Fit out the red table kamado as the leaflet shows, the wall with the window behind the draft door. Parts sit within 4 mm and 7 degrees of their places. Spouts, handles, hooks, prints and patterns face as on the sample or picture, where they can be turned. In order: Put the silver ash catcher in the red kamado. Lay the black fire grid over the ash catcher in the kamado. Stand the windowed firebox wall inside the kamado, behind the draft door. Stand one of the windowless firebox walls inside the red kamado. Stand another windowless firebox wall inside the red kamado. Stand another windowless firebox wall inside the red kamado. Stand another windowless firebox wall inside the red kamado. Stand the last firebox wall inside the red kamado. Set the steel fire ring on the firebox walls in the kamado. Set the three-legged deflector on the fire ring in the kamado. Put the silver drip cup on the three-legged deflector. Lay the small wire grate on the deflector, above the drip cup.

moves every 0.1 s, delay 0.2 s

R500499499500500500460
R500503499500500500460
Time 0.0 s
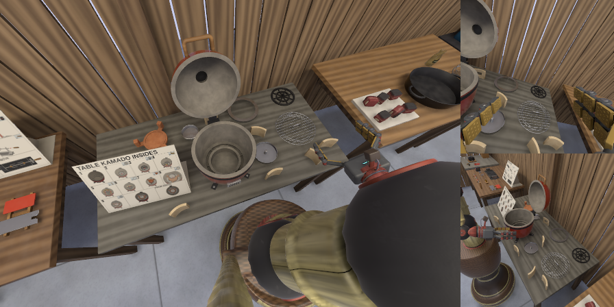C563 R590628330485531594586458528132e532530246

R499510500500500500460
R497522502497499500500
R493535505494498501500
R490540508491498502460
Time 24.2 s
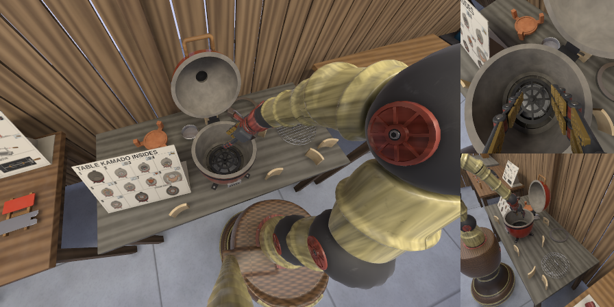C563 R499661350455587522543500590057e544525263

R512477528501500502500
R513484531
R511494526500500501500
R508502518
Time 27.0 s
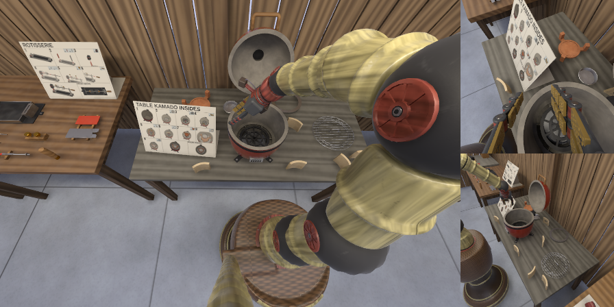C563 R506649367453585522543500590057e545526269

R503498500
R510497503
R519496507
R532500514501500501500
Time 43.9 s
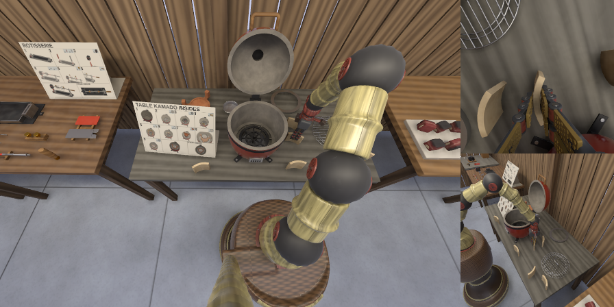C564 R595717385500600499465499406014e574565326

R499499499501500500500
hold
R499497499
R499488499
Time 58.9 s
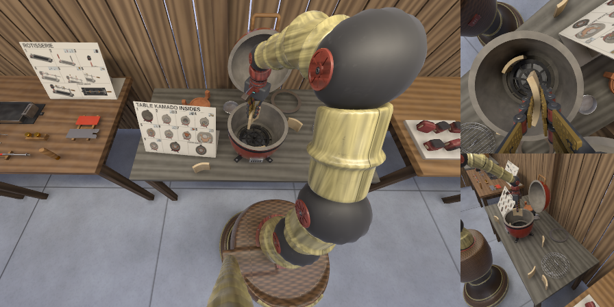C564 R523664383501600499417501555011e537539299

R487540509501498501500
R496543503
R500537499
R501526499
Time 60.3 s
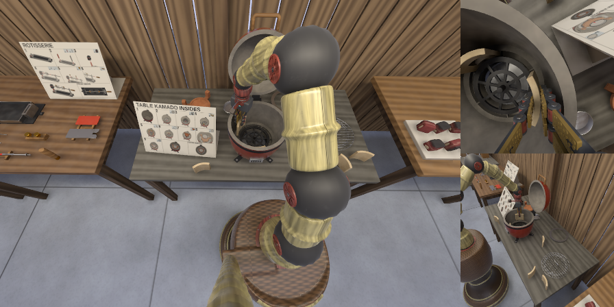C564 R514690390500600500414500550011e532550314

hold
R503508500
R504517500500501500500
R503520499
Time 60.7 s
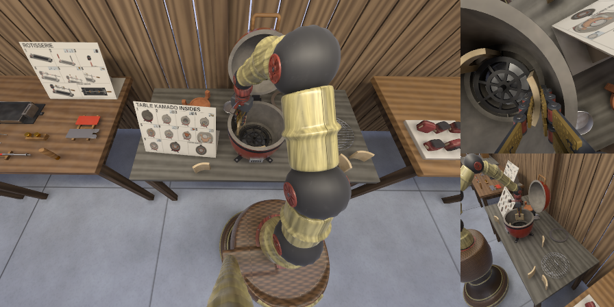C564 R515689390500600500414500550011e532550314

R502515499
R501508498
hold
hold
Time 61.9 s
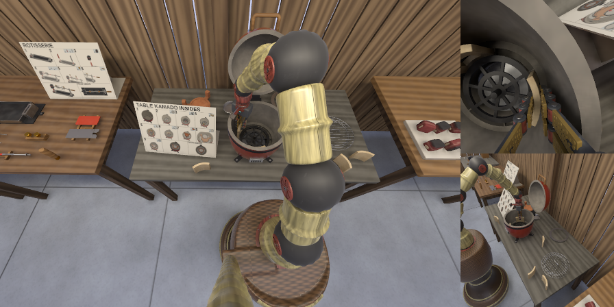C564 R515700390501600500414501551011e531555320

hold
R501500499500500500500
hold
hold
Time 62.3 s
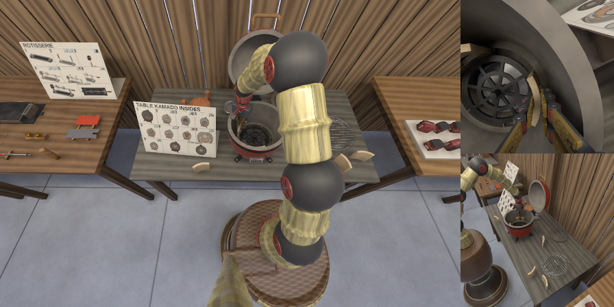C564 R515700390500600500414500551015e531555320

hold
hold
hold
R501488499
R501476499
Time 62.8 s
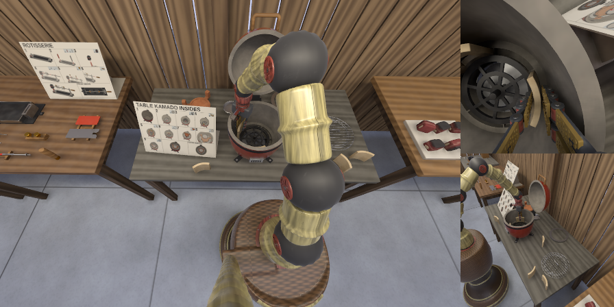C564 R516701390500600500414500551019e531555320

R501462498
R503455494500502500500
R504450486500506500500
R505452477500511500519
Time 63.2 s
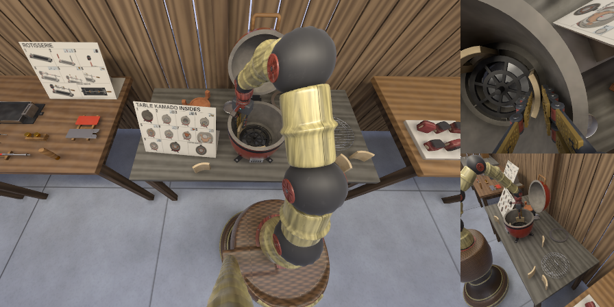C564 R516690389500600500414500551019e533548312

R501458468500514500500
R495465463499516500500
R485475461499517500500
R476484461499517500500
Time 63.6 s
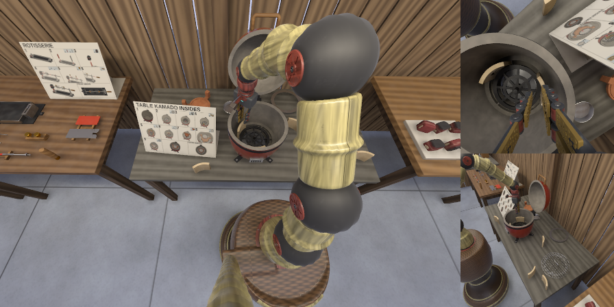C564 R516671379500600501424499565019e535537295

R468496462499518500500
R462504465499518501500
R459512469498518501500
R457516473499518501500
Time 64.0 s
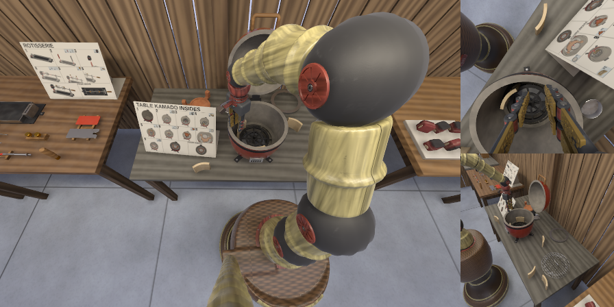C563 R505666364501600501443500582039e532533285

R457521475499518501500
R457524477500517501500
R458527479500513501500
R459529480500509501500
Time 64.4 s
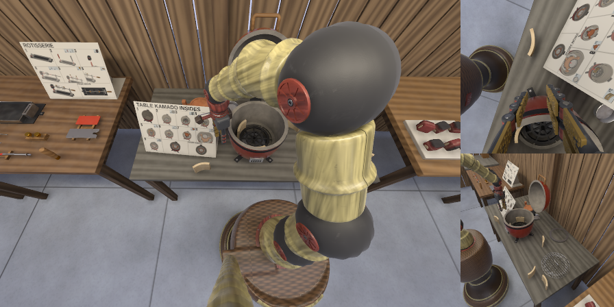C563 R487674353501600500466500594038e524535286

R461533482
R464536484
R471536488
R479535491
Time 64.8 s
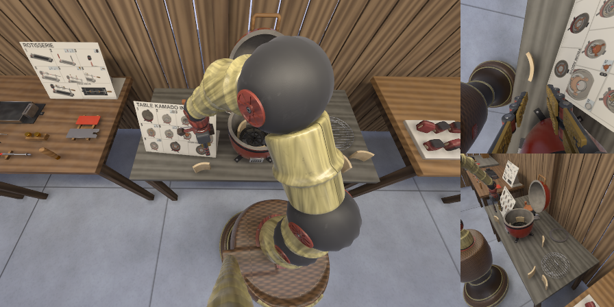C563 R470687346501600500477500597038e512542291

R488530495
R496524497
R500513499
R500503499500500501500
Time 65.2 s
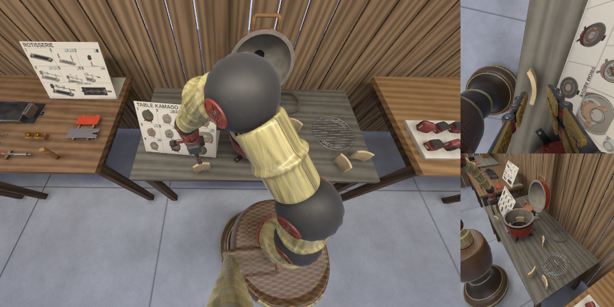C563 R462701343501600500477500597038e504549296

R500498499
hold
R501500499
R503507497
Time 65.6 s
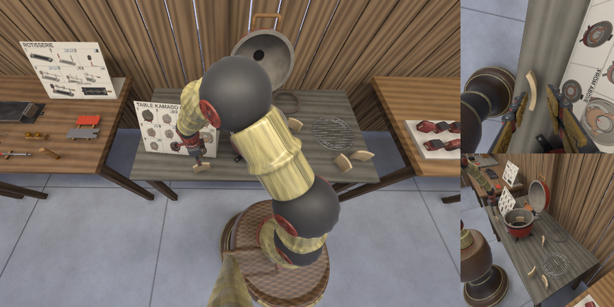C563 R461704342500600500477500597038e503550297

R506515495500499500500
R506522495
R503525496500499500462
R501522498
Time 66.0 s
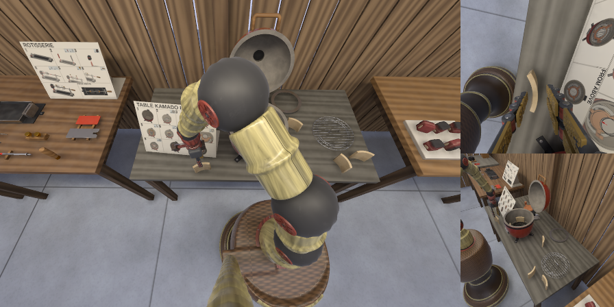C563 R463708341500600500476500597038e501553299

R501516499
R502507499
R501501499
hold
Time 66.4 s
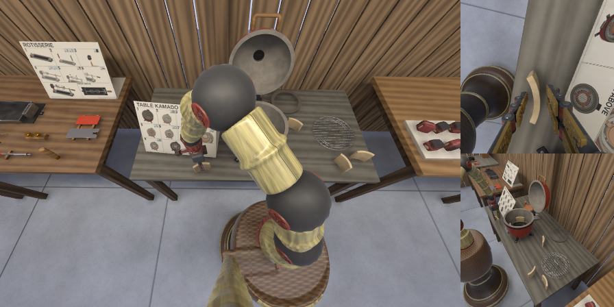C563 R463717341501600499475501597038e499557302

hold
hold
hold
R501487500
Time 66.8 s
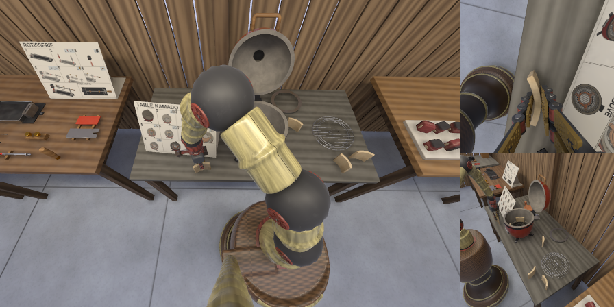C563 R463718341500600500475500597012e498558303

R502474500500499501500
R505459502501495501500
R510451502500491500500
R511449505500486499500
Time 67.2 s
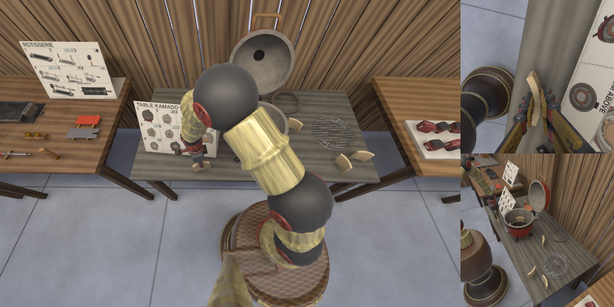C564 R464711341500600500474500597011e503552298

R513455507500482499500
R513462508500481499500
R513465507499481500500
R514467506499481500500
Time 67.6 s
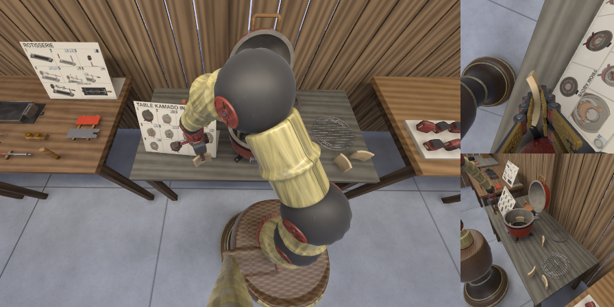C563 R468692344500600500454499589011e513542291

R515467507500480500500
R516468508501480499500
R515468508501481499500
R515468509500481500500
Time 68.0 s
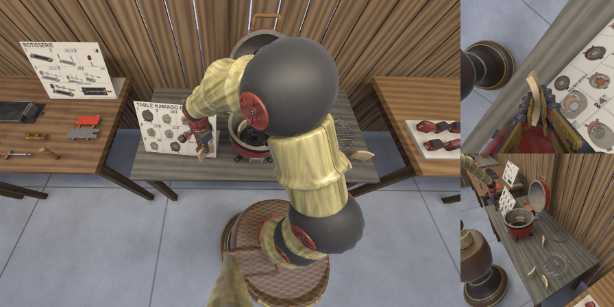C563 R473679347499600500430500572011e520537285

R516469509500481500500
R517470510500481499500
R518471510500481499500
R519472511500481500500
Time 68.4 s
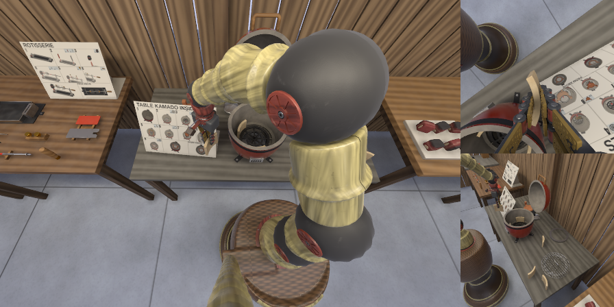C563 R480666351499600500413499549011e527533281

R520473512500481500500
R523476513500481499500
R526480514501481499500
R528484514501481500500
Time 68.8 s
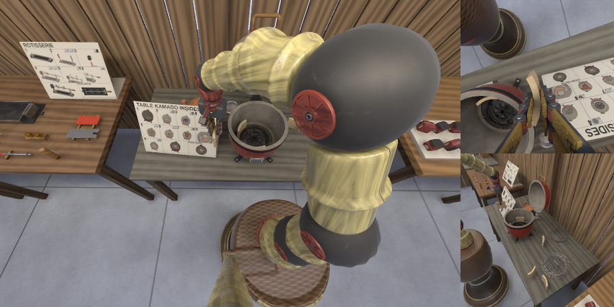C563 R486656355499600500404499527011e530531278

R530488512500481500500
R531493511500481499500
R531499511501481499500
R528506510501482499500
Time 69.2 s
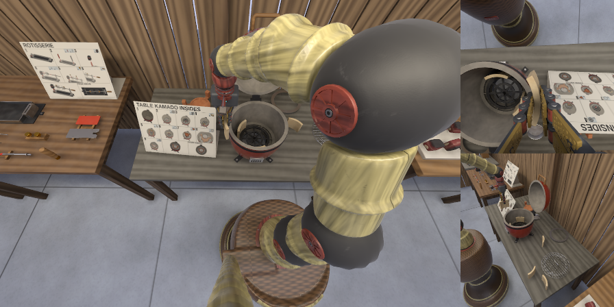C563 R498650361499600499400499498011e535530277

R524513508500483499500
R520522506500484500500
R517530504501485500500
R513539502501487500500
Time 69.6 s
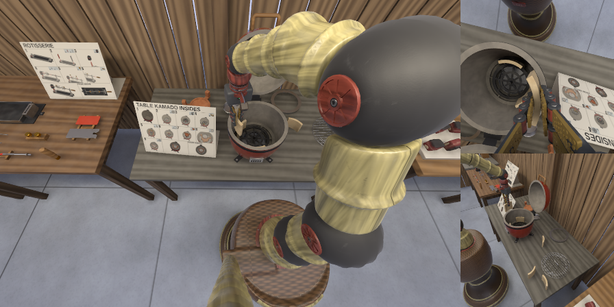C563 R510654366500600499405500469011e537531282

R509543501501489499500
R505537500500493499500
R502525499
R501511499
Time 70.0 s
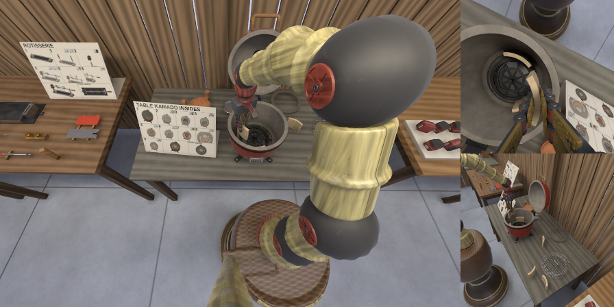C563 R514669367500600500411500453011e536535289

R501502498
hold
hold
R501506499
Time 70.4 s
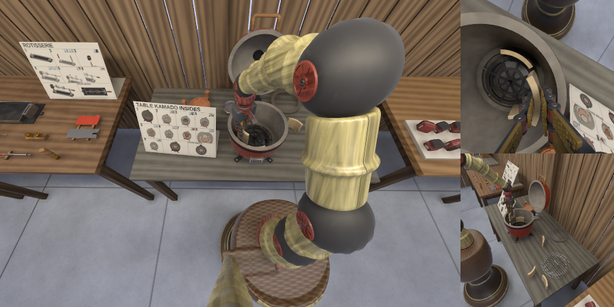C564 R515677367500600500413500451011e535537292

R501516499500501501500
R501528499
R501534499501501500500
R502533499
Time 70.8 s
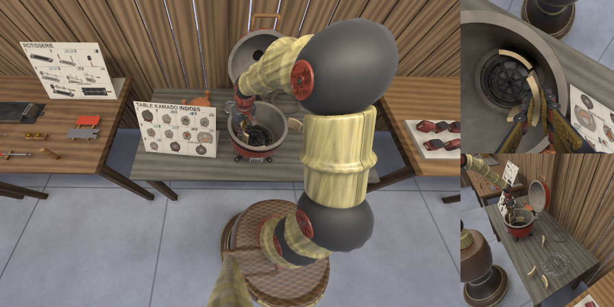C563 R515682367500600499412499452011e534540297

R501527499
R501519499
R501513498
R501505499
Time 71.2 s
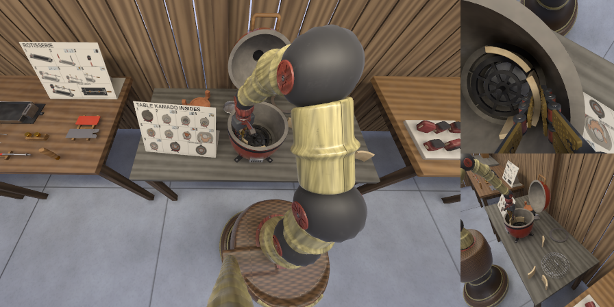C564 R515696367500600500412500453011e532545304

hold
hold
R501498499
R501499499
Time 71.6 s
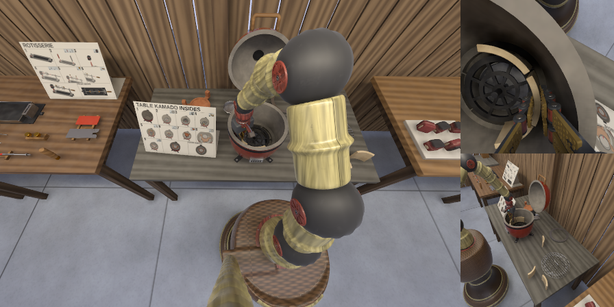C564 R515698367500600500412500453011e531546305

R501502499
R501505499
hold
R501501499500500500510
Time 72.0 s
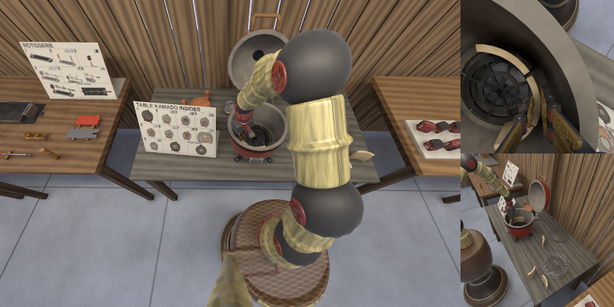C564 R515700367500600500412500453011e531547306

R501499498500500500508
hold
hold
R501499499
hold
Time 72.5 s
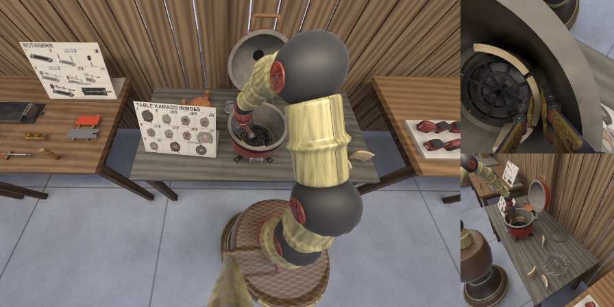C564 R515700367500600500412500453012e531547307

hold
hold
R501488499
R501476499
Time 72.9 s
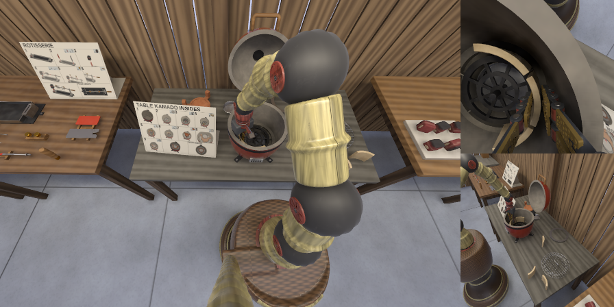C564 R515701367500600500412500453019e531547307

R502463499
R505457499
R511458498
R518463497499500500519
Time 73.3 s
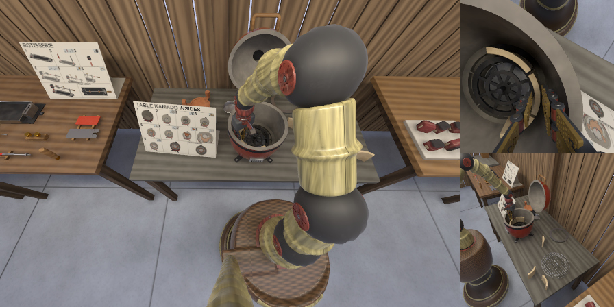C564 R516687367500600500412500453019e534541298

R529468495499501500500
R539471494
R547476492500501500500
R552482491500502500500
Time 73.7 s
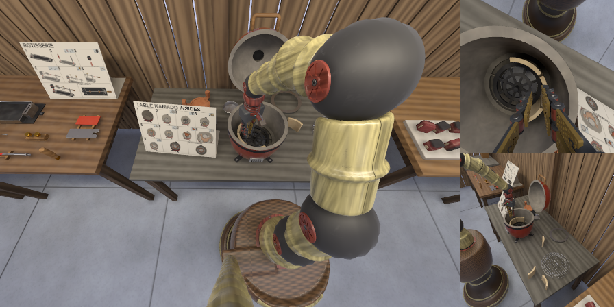C564 R527674365500600500411500453020e540535288

R554488491500502499500
R555492491500502499500
R555495490
R556497491500502499500
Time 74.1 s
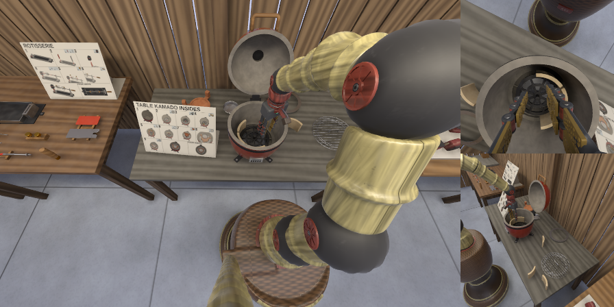C563 R548668362499600500410499456038e547532281

R556500491499502498500
R556502490499502498500
R555503490500502499500
R555504491500502499500
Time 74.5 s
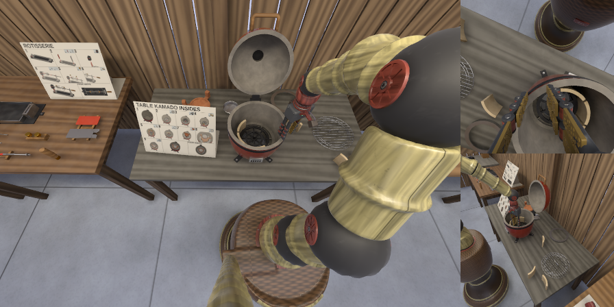C563 R568668358499600500409499458038e552532280

R555505491500502498500
R555507491500502498500
R554510490500502499500
R554513491500502499500
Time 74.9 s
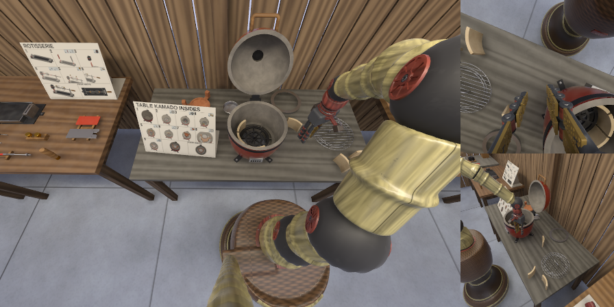C563 R593670354499600500408499461038e561533282

R552516491500502498500
R551518491500502498500
R550520491500502499500
R551520491500502499500
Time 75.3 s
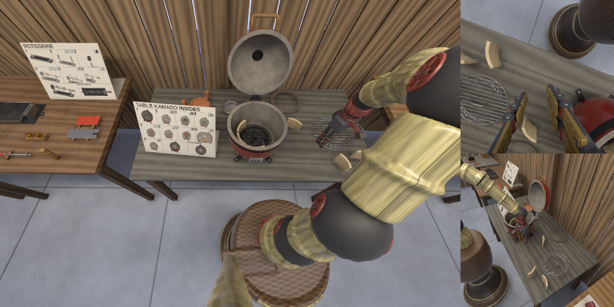C563 R615677350499600500407499464038e572538286

R550521491
R549521491500501498500
R548522491500501498500
R547524491
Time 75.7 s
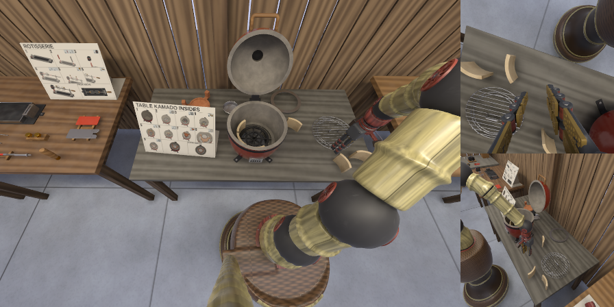C563 R636686347499600500406499466038e585545291

R543528492
R535531493
R521529495
R509523497
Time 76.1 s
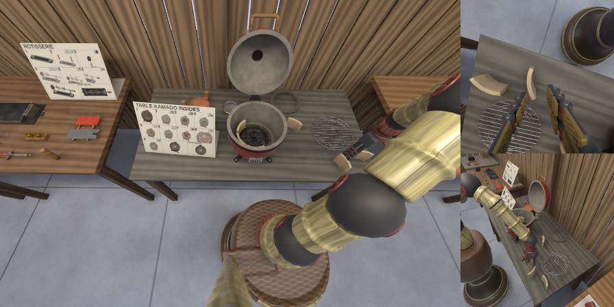C563 R654698343499600500406499466038e598555295

R502512499
hold
R499499499
hold
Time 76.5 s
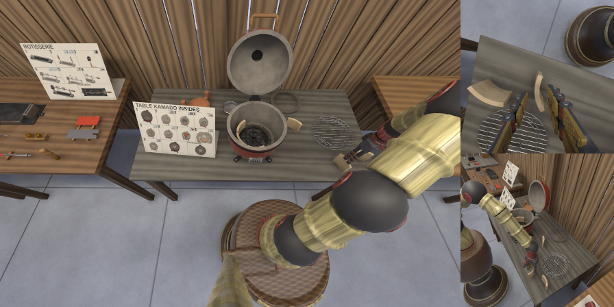C563 R656704343500600500406500466038e602558297

hold
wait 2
R498498499
hold
hold
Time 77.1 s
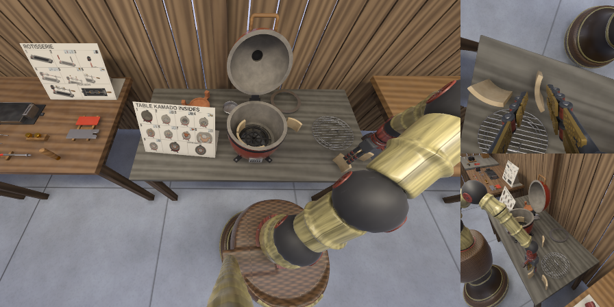C563 R656704343500600500406500466038e602558297

hold
R498507503
R498515505500499500500
R498523504500498500500
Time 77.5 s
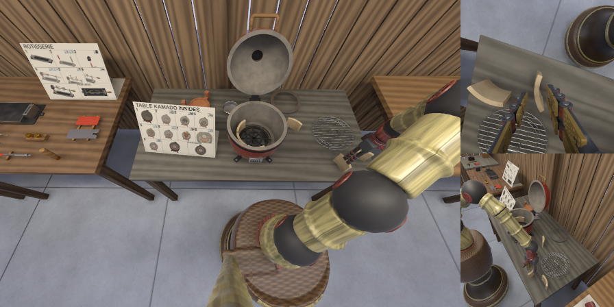C563 R656705344500600500406500466038e602559298

R499524502500499500462
R498522499
R499514500
R499506499
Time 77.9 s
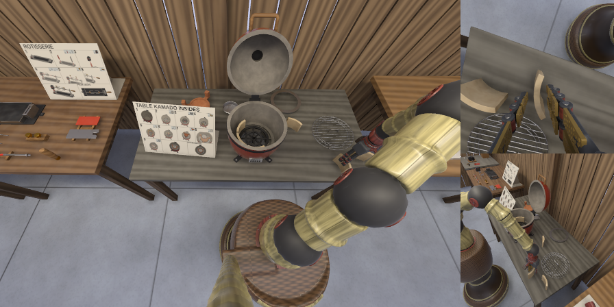C564 R656716345499600499406499465037e606566301

hold
R499498499
hold
hold
